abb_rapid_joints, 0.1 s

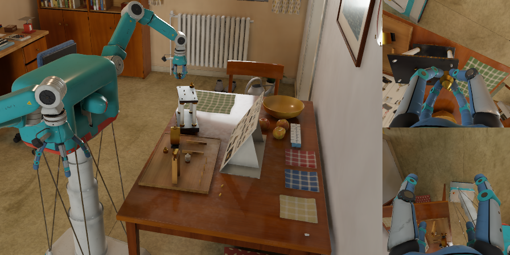R joints 87 101 -59 100 112 -110 -115, 359 -482 1209, -1 0 -100, -76 65 1, 126, tips 0 -73 123, 72 0 123, 0 72 123, -72 0 123. L joints 15 133 -62 96 -41 55 133, 205 686 1024, 0 -1 -100, -98 20 0, 19, tips 0 17 122, 16 0 122, 0 -16 122, -16 0 122. Torso joints 477. Base. Camera 1064 -1227 1847, -33 81 -48, 92 39 2
T_ROB_R: MoveAbsJ [86.6,100.7,-59.2,99.5,112.0,-110.5,-115.5], vmax, fine, tool0;
T_ROB_R: g_MoveTo 126.1;
T_ROB_R: Set_thumb [0.0,-72.6,123.2];
T_ROB_R: Set_index [72.4,0.0,123.3];
T_ROB_R: Set_middle [0.0,72.4,123.3];
T_ROB_R: Set_ring [-72.4,0.0,123.3];
T_ROB_L: MoveAbsJ [14.7,132.9,-61.8,96.2,-41.0,54.6,132.5], vmax, fine, tool0;
T_ROB_L: g_MoveTo 18.8;
T_ROB_L: Set_thumb [0.0,16.6,122.0];
T_ROB_L: Set_index [15.9,0.0,121.7];
T_ROB_L: Set_middle [0.0,-15.6,122.0];
T_ROB_L: Set_ring [-16.3,0.0,121.9];
Set_torso [477.0];
Set_base [0.0,0.0,0.0];

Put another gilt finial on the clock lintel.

T_ROB_R: MoveAbsJ [86.6,100.7,-59.2,99.5,112.0,-110.5,-115.6], vmax, fine, tool0;
T_ROB_L: MoveAbsJ [13.1,130.9,-63.3,94.7,-40.8,52.0,134.6], vmax, fine, tool0;
T_ROB_L: g_MoveTo 4.1;
T_ROB_L: Set_thumb [0.0,5.6,116.7];
T_ROB_L: Set_index [-0.9,0.0,112.8];
T_ROB_L: Set_middle [0.0,1.3,113.0];
T_ROB_L: Set_ring [1.1,0.0,112.6];
Set_base [0.0,0.1,0.0];
